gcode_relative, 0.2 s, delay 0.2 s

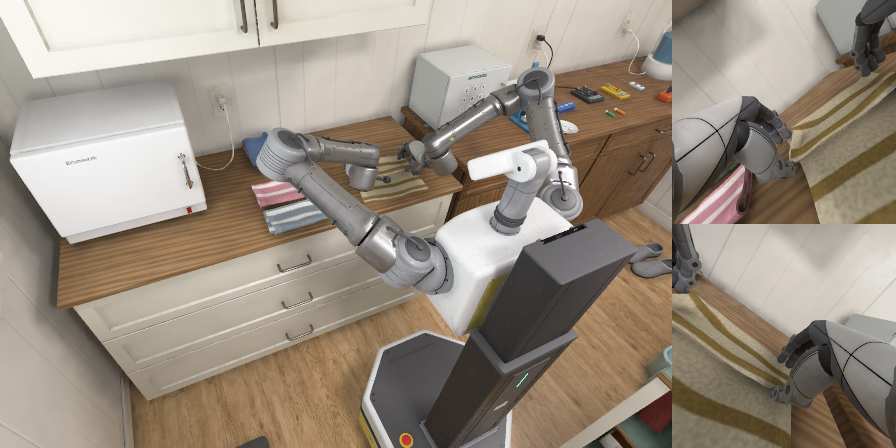R 636 -131 486, 47 -2 -88, 88 -4 47, 38, tips 14 23 134, 25 77 135, 6 78 135, -11 78 131. L 646 77 490, 45 -12 -89, -85 23 -47, 37, tips 14 -24 134, 25 -77 136, 7 -78 135, -11 -78 131. Base. Camera -358 633 1375, 63 -31 -71, -42 -91 3

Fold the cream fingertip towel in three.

T1 G91 G1 X-0.8 Y-0.1 Z3.7 A0.0 B0.0 C0.0 S37.8
T2 G91 G1 X-1.3 Y-0.3 Z3.2 A0.0 B0.0 C0.0 S37.2
